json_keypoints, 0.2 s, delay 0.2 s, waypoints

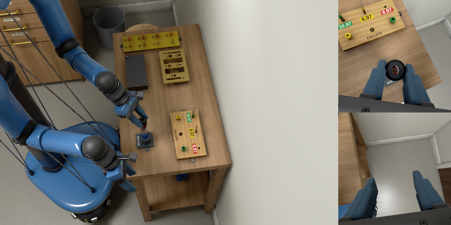R 477 -313 175, 46 -12 -88, 23 -94 24, 60. L 469 -70 178, 51 -16 -84, -30 -96 0, 31. Base. Camera 693 -716 1398, -9 49 -87, 99 14 -2
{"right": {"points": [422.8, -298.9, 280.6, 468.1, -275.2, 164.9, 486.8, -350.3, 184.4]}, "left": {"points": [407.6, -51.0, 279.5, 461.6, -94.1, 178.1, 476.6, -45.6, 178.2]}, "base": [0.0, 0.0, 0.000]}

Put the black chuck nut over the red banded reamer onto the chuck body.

{"right": {"points": [422.4, -298.7, 280.7, 467.6, -275.0, 165.0, 486.4, -350.1, 184.5]}, "left": {"points": [406.6, -51.7, 246.7, 465.6, -79.8, 145.6, 471.4, -60.6, 145.6]}, "base": [-0.5, 0.5, 0.000]}
